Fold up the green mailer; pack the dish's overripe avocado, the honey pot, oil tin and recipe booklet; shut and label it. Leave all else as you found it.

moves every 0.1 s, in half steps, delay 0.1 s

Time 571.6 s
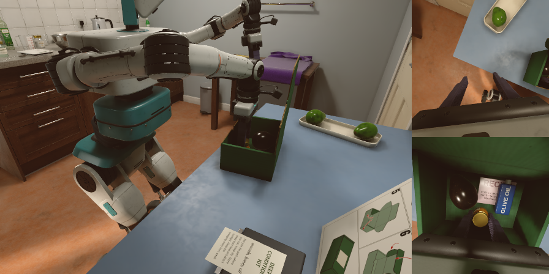C528 R531606428500600499461499408045e481521376 L554565513517599502502501400075e512523576

hold
hold
hold
hold
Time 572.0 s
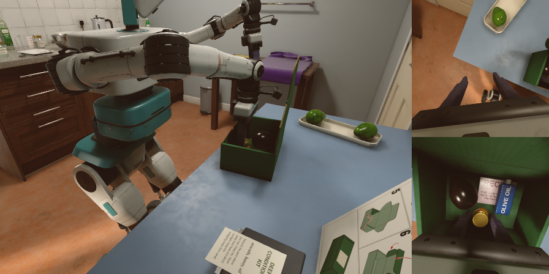C528 R531606428500600499461499408057e481521376 L554565513517599502502501400075e512523576

hold
R501466498 L514498473497482505483
R501428498 L528494444492462511465
R501394498e483444503 L540492418490446517500e551460426
R497380493502506501495e478440499 L547490403488436521500e553460410
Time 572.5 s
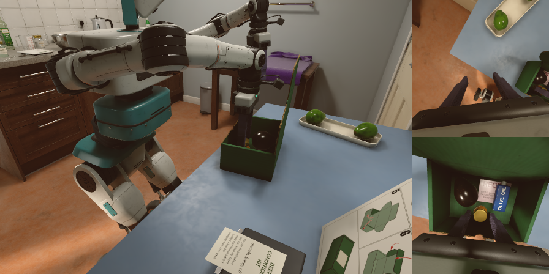C528 R532596427500600499461499408057e479518375 L558564505511599501521498402075e517520571

R486392465508528503500e462452468 L552488397485430521500e551468401
R473420431516552504491e445470433 L554490394485428521500
R470446407521568508500 L554488391485428521500
R475462398523574509497 L553488392484430518500
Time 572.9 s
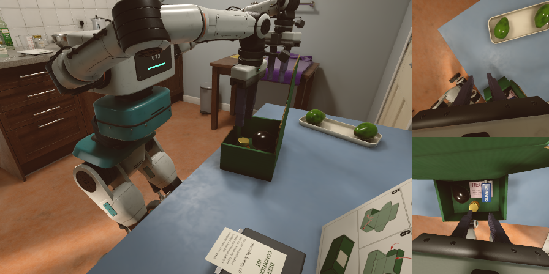C528 R528575418499600508438506422048e471508368 L569562482495600492568498426040e528513549

R483468394526574509500 L548490409487440515500
R489468391527574510500 L537492431489454512500
R499466388527574510500e432510447 L521494461493474507500
R506468389525574510496
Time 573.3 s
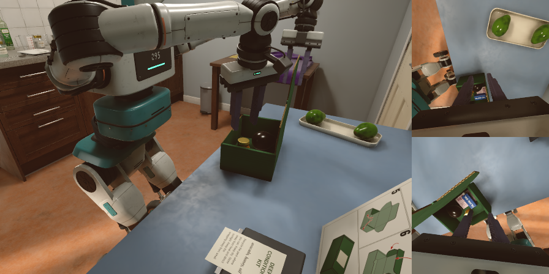C528 R525567394503596528405511470045e455510351 L578560465488597481591503459040e533512530

R519470391525574510500
R533478396522572511500
R551490419516560512500
R558500446509542511500
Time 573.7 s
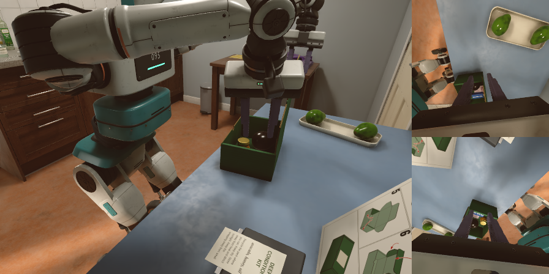C528 R530561371514590540403504525041e446513344 L578560464489597480592502460040e533512528

R540504475504522508500
hold
R502500501 L498500499
hold
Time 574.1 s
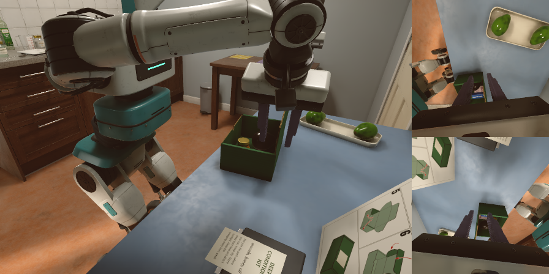C528 R537562366516590542408498539041e453514347 L578560464489597480592502460040e533512529

hold
hold
R505502511 L497502490
R510506520 L492506480
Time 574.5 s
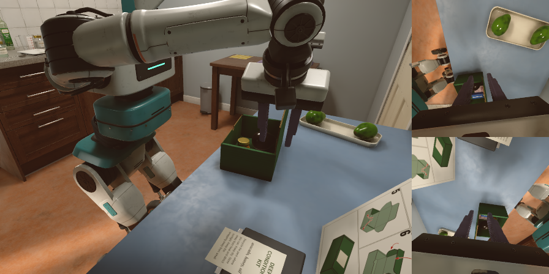C528 R537562366516590541408498539041e452514347 L578560464489597480592502460040e533512528

R513510529 L489510470
R514512532500502500483 L487512466500500500483
R512510531 L489510470
R509508521 L494508481
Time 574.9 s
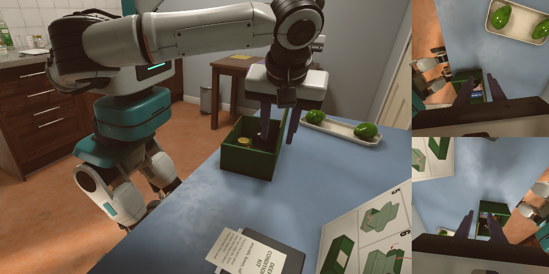C528 R540564372516590541408498540041e454514348 L576562458489597480592502460040e534513526

R505504511 L497504490
hold
hold
R498500499500500500476 L500500500500502500476
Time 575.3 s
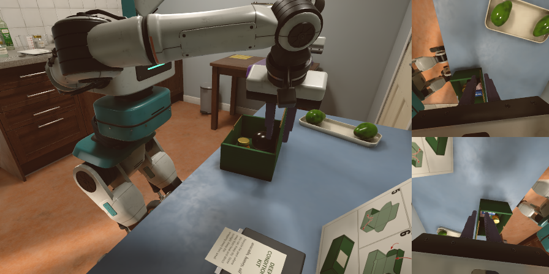C528 R540564375516590541408499540024e455514349 L575563456489597480592502460023e534513524

hold
L500500500500500500500
hold
R500500500
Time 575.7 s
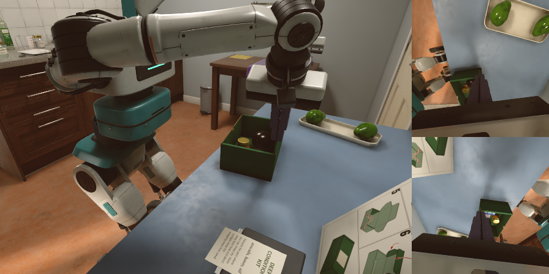C528 R540564375516590541408499540002e455514349 L575563456489597480591502460001e534513524

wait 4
L496500502
hold
hold
hold
